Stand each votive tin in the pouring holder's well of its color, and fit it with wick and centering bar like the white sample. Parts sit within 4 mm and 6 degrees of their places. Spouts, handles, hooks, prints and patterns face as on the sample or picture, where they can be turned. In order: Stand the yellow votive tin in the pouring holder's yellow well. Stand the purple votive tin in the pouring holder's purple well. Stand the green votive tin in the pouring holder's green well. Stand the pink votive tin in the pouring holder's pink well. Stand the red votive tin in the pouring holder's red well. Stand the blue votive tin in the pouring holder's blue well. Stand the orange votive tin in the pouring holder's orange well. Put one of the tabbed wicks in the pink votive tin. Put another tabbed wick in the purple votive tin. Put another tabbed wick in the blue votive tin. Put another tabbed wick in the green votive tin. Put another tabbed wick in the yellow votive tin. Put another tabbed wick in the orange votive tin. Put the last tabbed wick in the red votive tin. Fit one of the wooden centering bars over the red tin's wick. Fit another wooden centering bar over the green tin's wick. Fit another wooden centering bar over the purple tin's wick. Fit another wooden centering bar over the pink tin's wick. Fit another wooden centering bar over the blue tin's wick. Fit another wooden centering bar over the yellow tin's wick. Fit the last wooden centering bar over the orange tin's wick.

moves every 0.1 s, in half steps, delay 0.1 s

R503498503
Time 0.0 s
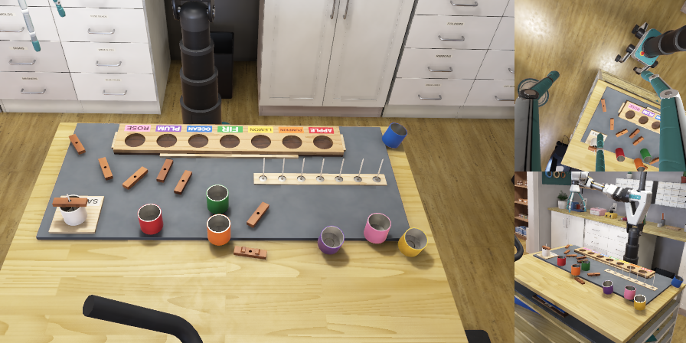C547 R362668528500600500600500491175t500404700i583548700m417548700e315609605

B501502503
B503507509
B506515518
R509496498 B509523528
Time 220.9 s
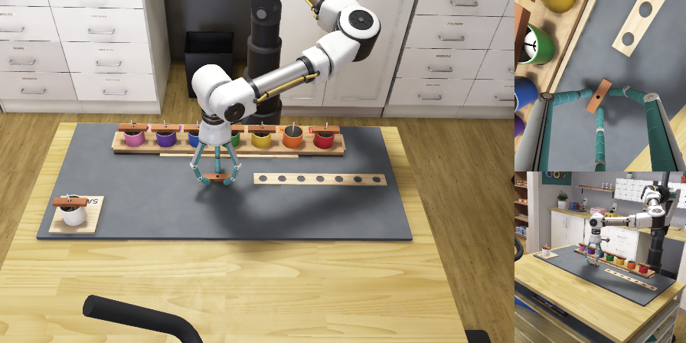C547 R483735463500600500501500400035t500477700i521512699m479512699e564648501

R499498504t500503499i497499499m503498499
Rt500504498i495497498m504497498
hold
Rt500507498i494495498m506496498
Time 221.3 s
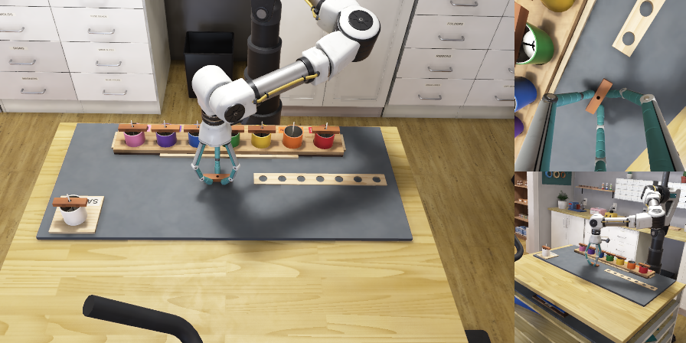C547 R483735463500600500501500400025t500481699i516510699m484510699e564648501

R499494504
R499482504
R500462502
R503434505
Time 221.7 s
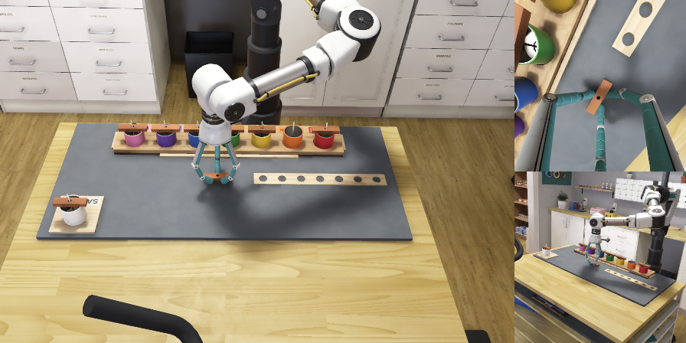C547 R483734463500600500501500400024t500481699i515510699m485510699e564648501

R512408511
R531396524
R556398541
R580414557
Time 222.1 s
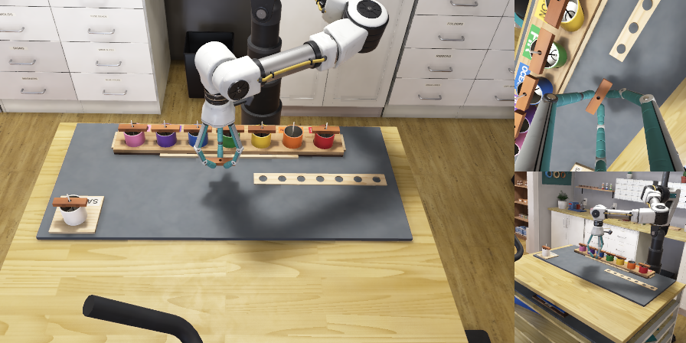C547 R486719465500600500501500400024t500481699i515510699m485510699e567643502

R598436570
R609458577
R614474580
R616484581
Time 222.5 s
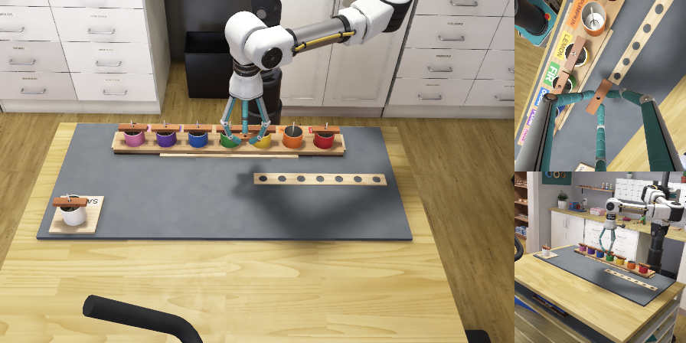C547 R503709476500600499501499400024t500481699i515510699m485510699e582637515

R615488583
R612492580
R607498576
R587508563
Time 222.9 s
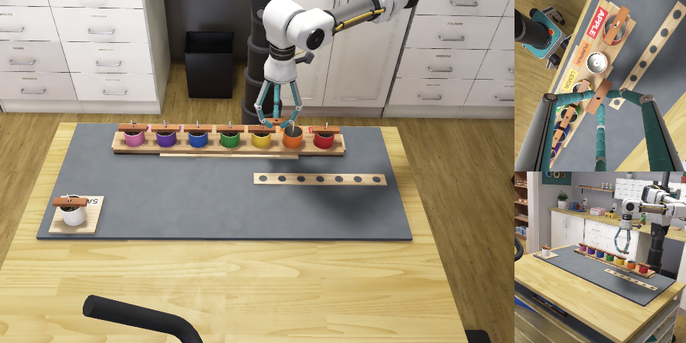C547 R523707490500600499501499400024t500481699i515510699m485510699e596634538

R563518545
R534520527
hold
hold
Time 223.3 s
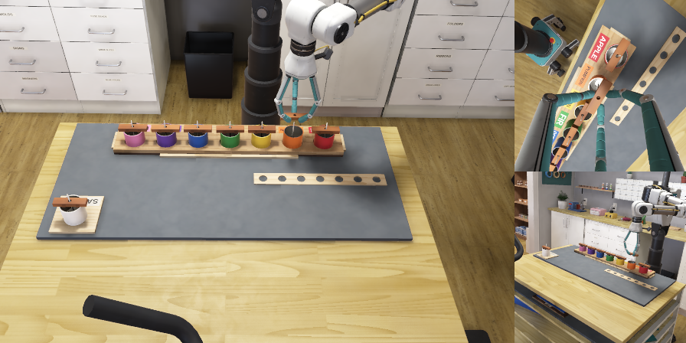C547 R534710497500600500501500400024t500481699i515510699m485510699e602633556

R500500502
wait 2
R500498502
R499508504
R499518504
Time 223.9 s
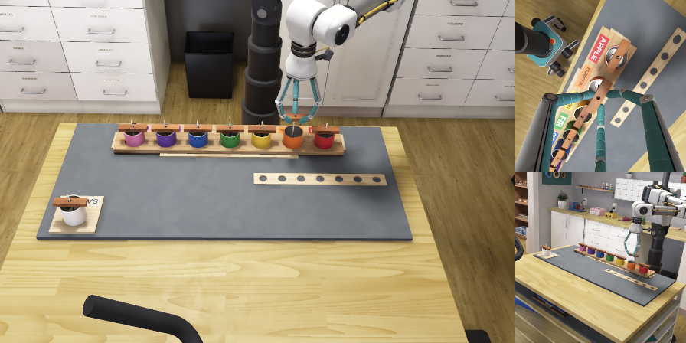C547 R534711497500600500501500400024t500481699i515510699m485510699e602634556

R499526506
R499528504
R499530504
R499532504
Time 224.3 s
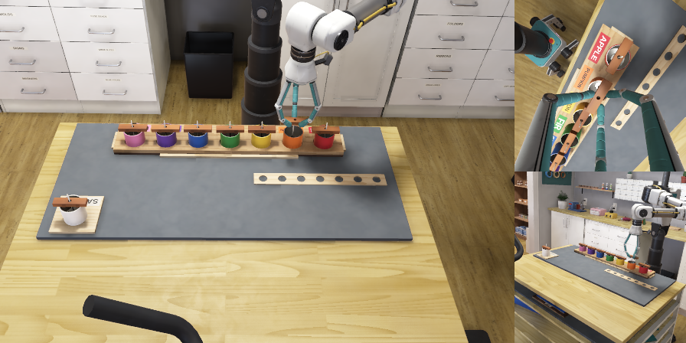C547 R534715498500600500501500400024t500481699i515510699m485510699e602636557

R497530503
R499526504
R500516502
hold
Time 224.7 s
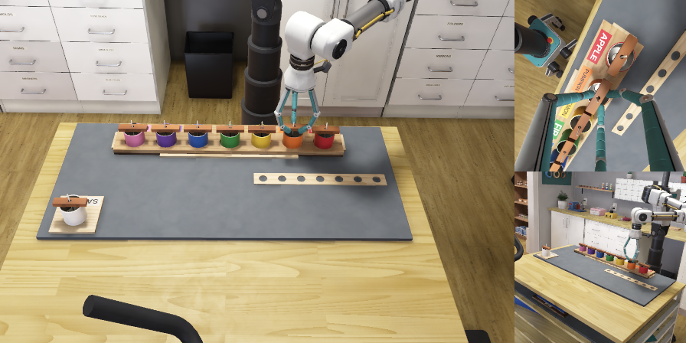C547 R534720498500600500501500400024t500481699i515510699m485510699e601639557

hold
Rt500505499i496497499m504497499
R497498503t500502500i499499500m501499500
Rt500499500i501500500m499500500
Rt500499500i501500500m499500500
Rt500498500i502501500m498501500
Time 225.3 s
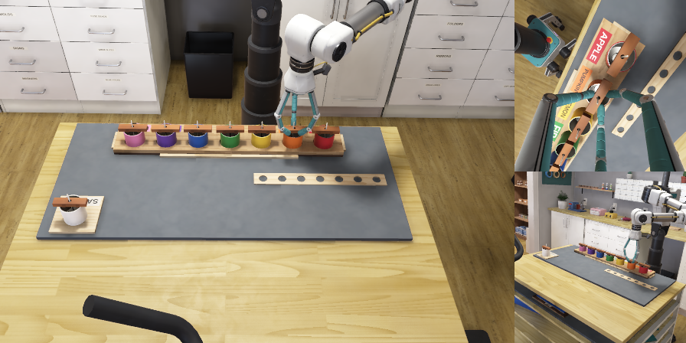C547 R534722498500600500501500400026t500480700i516511699m484511699e601640557

Rt500498500i502501500m497501500
Rt500496500i504502500m495502500
Rt500496500i504502500
R500498502m497501500
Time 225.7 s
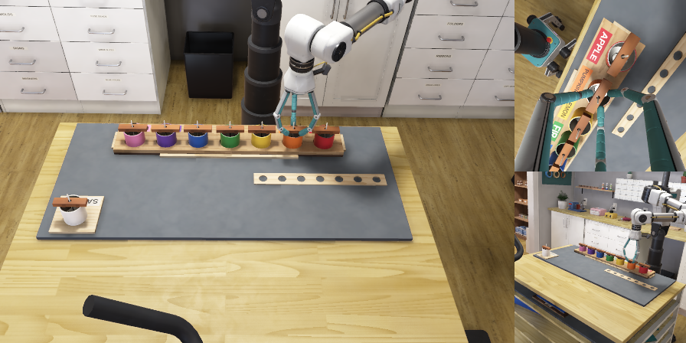C547 R534722498500600500501500400034t500476700i520512699m480513699e601640557

Ri502500500
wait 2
R499486504
R499466504
R500444502m499500501
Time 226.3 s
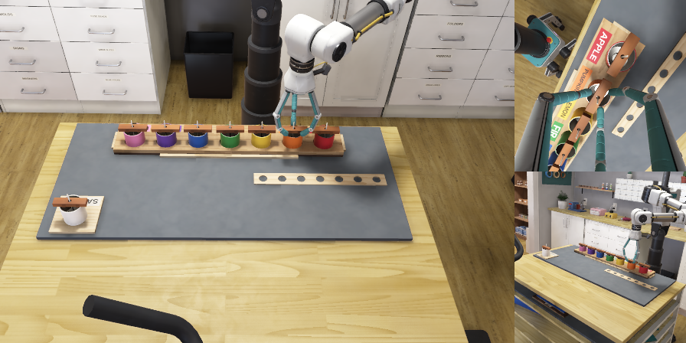C547 R534721498500600500501500400038t500474700i522513699m478513699e601640557

R498426501
R498408501
R497386503
R500380502
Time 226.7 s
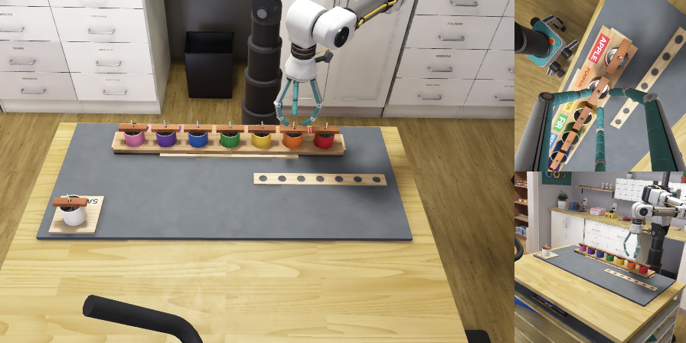C547 R534710498500600500501500400039t500474700i522513699m477513700e602634557

R499394504
R497424503
R497458503
hold
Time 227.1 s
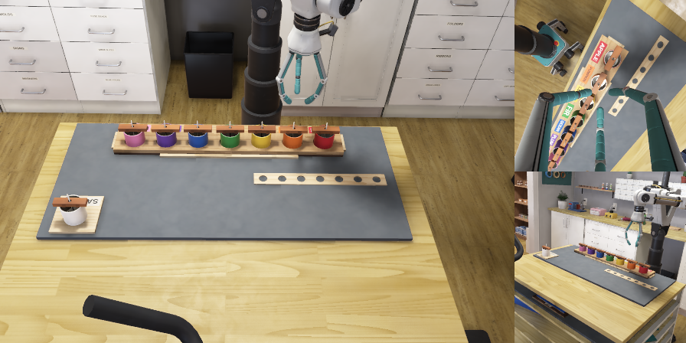C547 R534692498500600500501500400039t500474700i522513699m477513700e603624556

hold
hold
hold
hold
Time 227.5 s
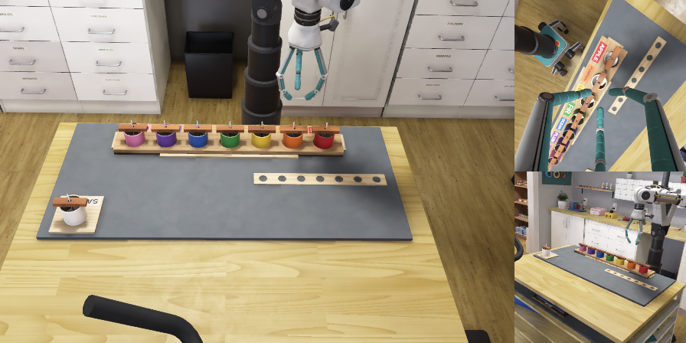C547 R534690498500600500501500400039t500474700i522513699m477513700e603622556

hold
hold
hold
hold
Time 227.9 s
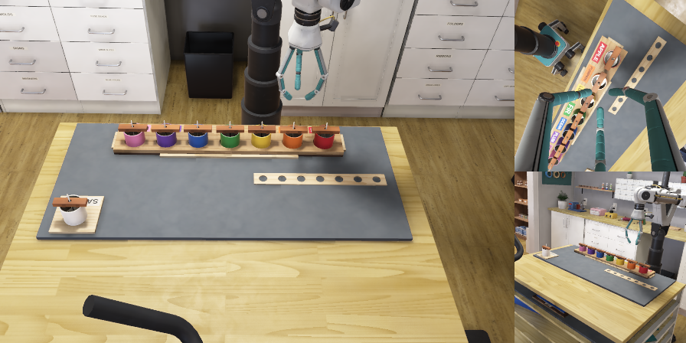C547 R534691498500600500501500400039t500474700i522513699m477513700e603622556

hold
hold
hold
hold
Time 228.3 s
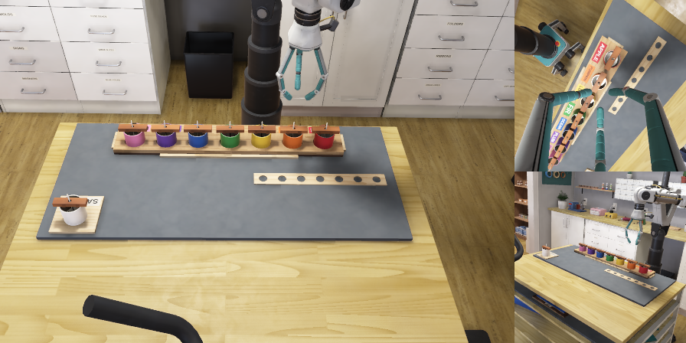C547 R534691498500600500501500400039t500474700i522513699m477513700e603622556

done
